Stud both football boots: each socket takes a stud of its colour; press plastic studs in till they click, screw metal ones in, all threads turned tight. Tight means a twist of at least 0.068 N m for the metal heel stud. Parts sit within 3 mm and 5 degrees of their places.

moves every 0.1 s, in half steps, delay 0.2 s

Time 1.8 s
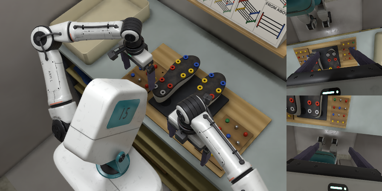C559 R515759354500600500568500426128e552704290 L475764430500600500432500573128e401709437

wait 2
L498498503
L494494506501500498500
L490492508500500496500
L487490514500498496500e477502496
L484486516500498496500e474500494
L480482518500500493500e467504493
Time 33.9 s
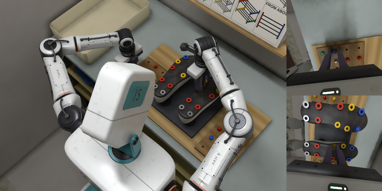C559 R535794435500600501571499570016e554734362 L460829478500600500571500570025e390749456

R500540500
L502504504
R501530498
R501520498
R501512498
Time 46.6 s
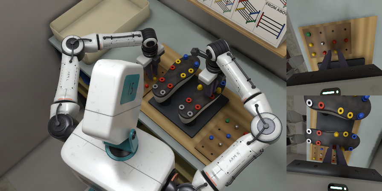C559 R544790425500600500570500571015e573731355 L485823472500600500571500571025e414744453

R502500497500502500500 L503500499
R501500498
hold
hold
R499506502 L500502500
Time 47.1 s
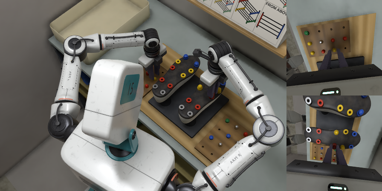C559 R545790424500600500571500570015e573731354 L487823471500600500571500571025e415744453

R499510502 L500506500
R499512502 L500512500
R500512500 L500516500
R500510500 L500516500
R500510500 L500516500
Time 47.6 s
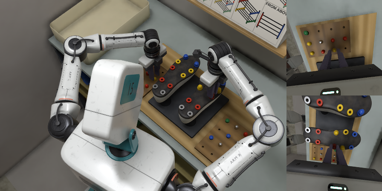C559 R545792424500600500571500570015e574732355 L487825471500600500571500571025e415745453

R500512500 L500514500
R500512500 L500512500
R500518500 L500510500
R500524500 L502508501
R500528500 L502506501
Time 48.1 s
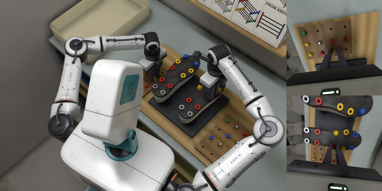C559 R545793424500600501571499570015e574733355 L487828471500600500571500571025e415747453

R500534500
R500536500 L501504503
hold
R500528500
R500520500
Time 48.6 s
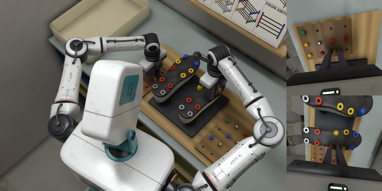C559 R545794424501600501571499570016e574733355 L487829471500600500571500571025e416747453

R500514500
R500508500
R500504500
R500500500 L500500500
R500498500
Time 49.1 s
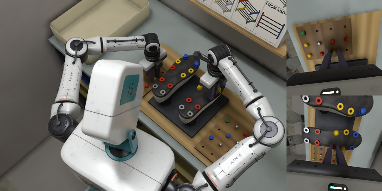C559 R545794424500600500571500570016e574733355 L487830471500600500571500571025e416747453

R500496500
hold
hold
R500496500500500500510 L500500500500500500475
R500496500500500500509
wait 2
R500500500
hold
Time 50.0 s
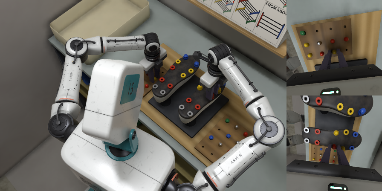C559 R545793424500600501571500570026e574733355 L487829471500600500571500571019e415747453

R500498500 L500498500
R500492500 L500490500
R500480500 L500476500
R499470497 L500464500
R499466486e498476487 L500450500
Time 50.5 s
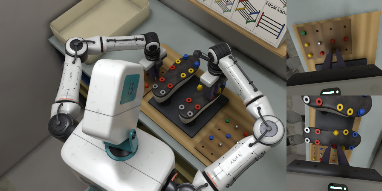C559 R545791424500600500571500570025e574732355 L487827471500600500571500571016e415746453

R499466469e507480476 L500436500
R500476449e518488462 L501424498
R500492433 L504414498e503458490
R499506426 L509408496e512456488
R498520425 L520406493e522458485
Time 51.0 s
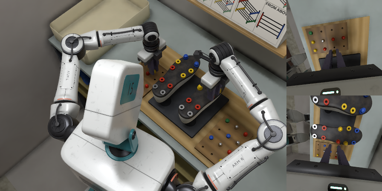C559 R545784414500600501571499570025e577728346 L487809471500600500571500571016e414738452

R498536432 L534412490e538462483
R499552442 L552422482e556466479
R499564453 L568440475e571474477
R501574466 L582460471e583484472
R500576479 L588478468e588494468
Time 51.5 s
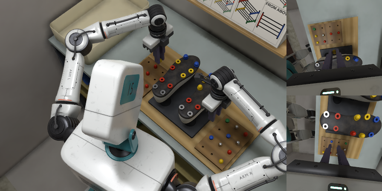C559 R545795397500600501571499570025e584734333 L498787467499600500571501571016e427728447

R500576488 L587494470e587502465
R499568495 L581502473
R498560499 L572504475
R500552500 L559510479
R502542501 L543518486
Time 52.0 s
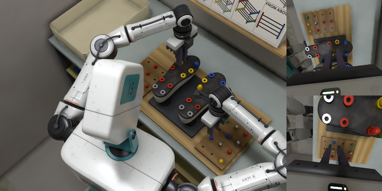C559 R545814394500600500571500570025e587742331 L520784459499600499571501571016e450729437

R500532500 L528522491
R500524500 L514522496
R500516500 L503518499
R500508500 L499510502
R500504500 L500506500
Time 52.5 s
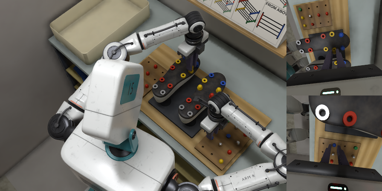C559 R545823394500600500571500570025e587746332 L527789457500600500571500571016e457733434

hold
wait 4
R501500503
hold
hold
hold
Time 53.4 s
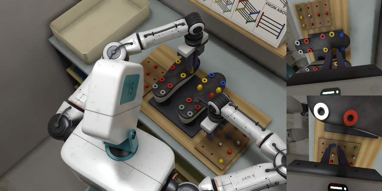C559 R545823394500600500571500570025e587746332 L527790457500600500571500571016e456733434

R498502499 L500504500
R499504497 L500510500
R501510498 L500512500
R500514500 L498512499
R500516500 L498510499
R500516500 L499510502
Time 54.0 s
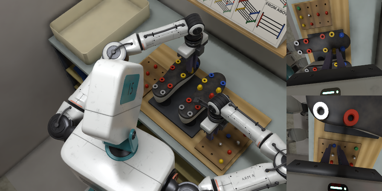C559 R545825393500600500571500570025e587747332 L527792457500600500571500571016e456734435

R500516500 L500514500
R500512500 L500516500
R502510501 L500522500
R502508501 L500528500
R501506503 L500534500e501508503
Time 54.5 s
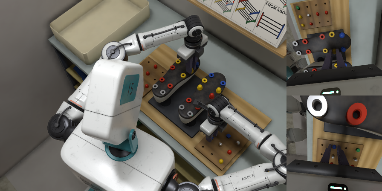C559 R545828393500600500571500570025e588749333 L527793457500600500571500571016e455735436

L498540499
R501504503 L498542499
hold
L498530499
L498520499
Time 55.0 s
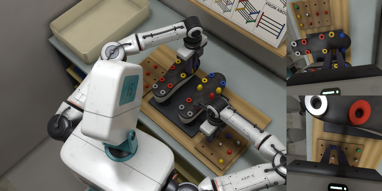C559 R545830393500600500571500570025e588749333 L527794457501600501571499571016e455734436

L498512499
L498504499
L498500499
L498496499
L498492499
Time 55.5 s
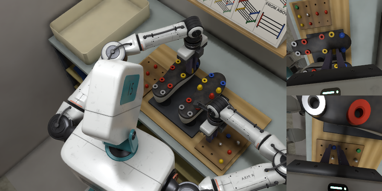C559 R545830394500600500571500570025e588749333 L527794457500600500571500571016e455735435

L498490499
hold
L498488499
hold
hold
R499500497500500500475 L498488499500500500510
L498488499500500500509
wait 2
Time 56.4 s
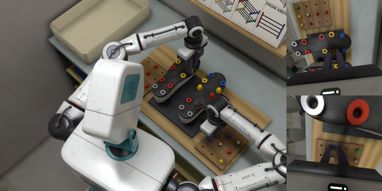C559 R545830394500600500571500570025e588749333 L527794457500600499571500570018e455734435

hold
L500506500
hold
hold
R500496500 L500498500
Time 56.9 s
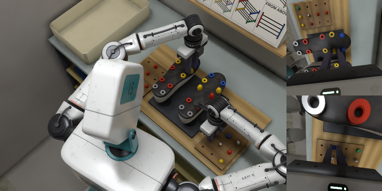C559 R545830393500600500571500570016e588749333 L527793457500600500571500571025e456734435

R500488500 L500490500
R500478500e498484499 L497476501
R500466500e497476498 L495466501
R500454500 L478464501
R500442500 L455470502
